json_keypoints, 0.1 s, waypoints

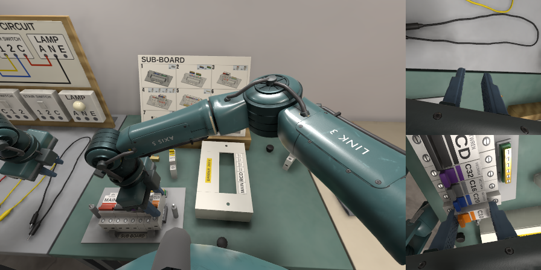R 354 78 90, -4 -27 -96, 99 -13 0, 46. L 476 364 123, 34 11 -94, 92 -24 30, 27. Base. Head -7 43. Camera 112 -10 540, 73 -9 -68, -13 -99 0
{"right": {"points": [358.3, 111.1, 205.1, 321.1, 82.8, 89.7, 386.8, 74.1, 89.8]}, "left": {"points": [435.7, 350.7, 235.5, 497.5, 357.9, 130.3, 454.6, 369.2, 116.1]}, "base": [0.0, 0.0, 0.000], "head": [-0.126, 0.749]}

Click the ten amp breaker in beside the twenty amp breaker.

{"right": {"points": [356.7, 111.1, 184.9, 325.2, 82.5, 69.2, 381.0, 75.4, 69.4]}, "left": {"points": [436.0, 350.2, 236.1, 497.8, 357.5, 130.9, 454.9, 368.7, 116.7]}, "base": [-0.1, -0.2, 0.000], "head": [-0.128, 0.749]}
